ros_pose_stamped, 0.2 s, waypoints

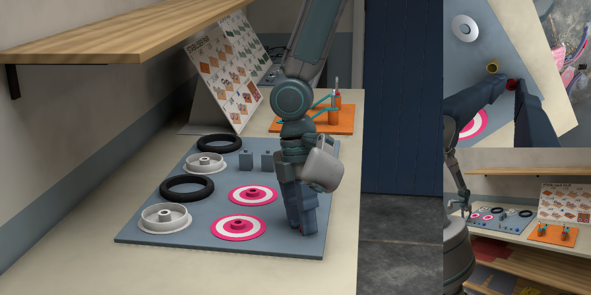R 560 100 22, -6 21 -98, -33 92 22, 20. Base. Camera 818 1022 536, -10 -93 -34, -99 13 -5
pose: {position: {x: 0.5600, y: 0.1004, z: 0.0218}, orientation: {x: 0.171, y: -0.979, z: -0.109, w: 0.013}}
gripper: {position: 0.0202}
base: {forward: 0.0000, left: 0.0000, turn_left: 0.000}

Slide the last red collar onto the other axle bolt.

pose: {position: {x: 0.5586, y: 0.0999, z: 0.0362}, orientation: {x: 0.171, y: -0.979, z: -0.109, w: 0.013}}
gripper: {position: 0.0160}
base: {forward: 0.0001, left: 0.0002, turn_left: 0.000}
